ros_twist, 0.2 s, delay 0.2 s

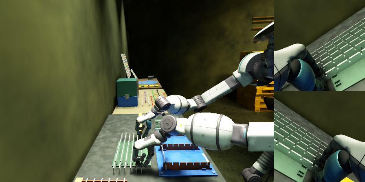R 884 -31 27, 12 0 -99, 99 0 12, 1, tips 21 43 153, 24 74 155, 9 54 93. L 885 293 27, 12 0 -99, -99 1 -12, 1, tips 22 -43 153, 24 -73 155, 9 -54 93. Base. Camera 869 1078 558, 3 -98 -20, -100 -3 -4

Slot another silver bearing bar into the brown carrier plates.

right_twist: {linear: {x: 0.010, y: 0.002, z: -0.001}, angular: {x: 0.00, y: 0.02, z: 0.00}}
right_gripper: {position: 0.000}
right_thumb: {thumb_x: 0.000, thumb_y: 0.018, thumb_z: 0.000}
right_index: {index_x: 0.000, index_y: -0.015, index_z: 0.000}
right_middle: {middle_x: 0.000, middle_y: 0.000, middle_z: 0.000}
left_twist: {linear: {x: 0.007, y: 0.001, z: 0.000}, angular: {x: 0.00, y: 0.02, z: 0.00}}
left_gripper: {position: 0.000}
left_thumb: {thumb_x: 0.000, thumb_y: -0.020, thumb_z: 0.000}
left_index: {index_x: 0.001, index_y: 0.018, index_z: 0.003}
left_middle: {middle_x: 0.000, middle_y: 0.000, middle_z: 0.000}
cmd_vel: {linear: {x: 0.000, y: 0.000}, angular: {z: 0.00}}
